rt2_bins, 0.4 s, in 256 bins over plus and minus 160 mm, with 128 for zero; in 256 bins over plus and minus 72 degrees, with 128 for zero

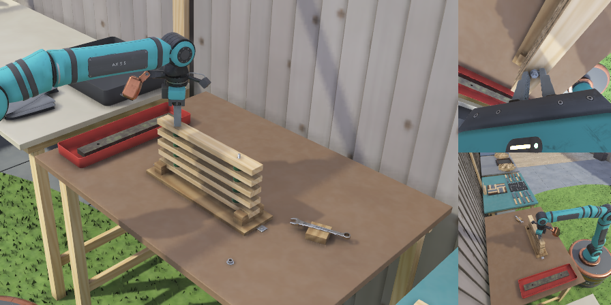R 694 -253 208, 0 0 -100, -82 -57 0, 21. Camera -587 -1222 1052, 73 45 -51, 54 -84 3

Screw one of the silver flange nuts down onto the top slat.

0 128 128 128 128 129 129 238
